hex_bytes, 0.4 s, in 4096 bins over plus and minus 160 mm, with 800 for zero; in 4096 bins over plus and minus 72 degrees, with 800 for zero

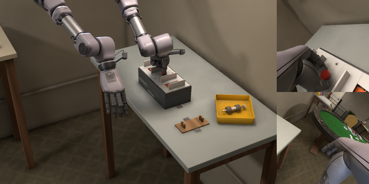R -98 958 1374, 0 100 0, 35 0 -94, 96, tips 15 -12 123, 26 105 124, 5 106 125, -16 106 122, -40 102 103. L 86 1020 1707, 1 100 0, 8 0 -100, 12, tips 14 -27 125, 22 -64 126, 5 -44 74, -11 -40 66, -27 -38 59. Base. Camera 1124, -1 55 84, 100 2 0

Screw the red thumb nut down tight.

8008008008008008000008008008008008008008008008008008008008008008008008008007FB7F78D5FFF8197487BF7FE8B17B48007FE7E48008007D88008007D8800800800
